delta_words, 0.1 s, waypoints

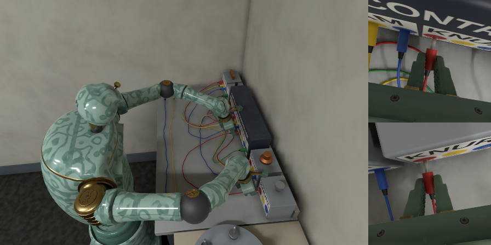R 232 937 540, 38 92 2, 8 -1 -100, 15. L 207 938 901, 38 92 3, 6 0 -100, 15. Base. Camera 989, -5 68 73, 100 7 0

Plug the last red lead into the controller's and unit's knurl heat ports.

R right 19 tipaway 1 cw 1 close 14 L right 19 ccw 1 close 14 B499499500
